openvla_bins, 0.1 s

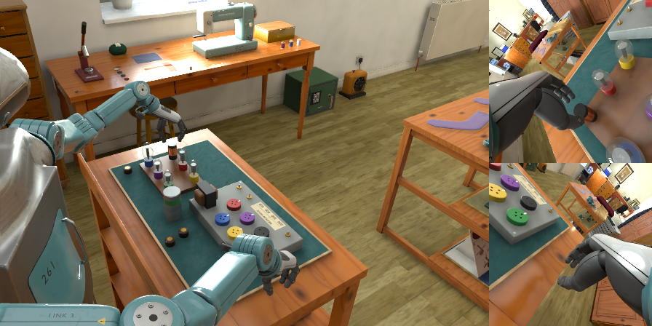R 80 297 1014, -3 83 56, 76 -34 55, 32, tips 15 23 125, 21 70 126, 4 70 126. L -270 -91 1552, -3 83 56, -96 13 -24, 41, tips 15 -19 124, 21 -74 125, 4 -75 125. Base. Camera 915, 3 -83 -56

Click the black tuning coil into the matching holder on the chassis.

128 128 128 128 128 128 86 128 128 128 128 128 128 128 128 128 128 131 130 128 128 128 110 128 128 128 128 128 128 128 128 128 128 128 128
